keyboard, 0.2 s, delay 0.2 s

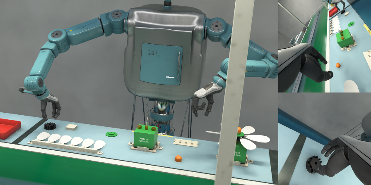R -392 754 1873, 0 100 0, 57 0 82, 40, tips 15 20 124, 24 74 125, 6 74 125. L 285 607 1617, 0 100 -1, 97 0 25, 16, tips 15 -25 124, 16 -68 125, 7 -44 74. Base. Camera 810, 1 31 95, 100 -5 0

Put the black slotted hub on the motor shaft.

R> f7 z24 L> x1
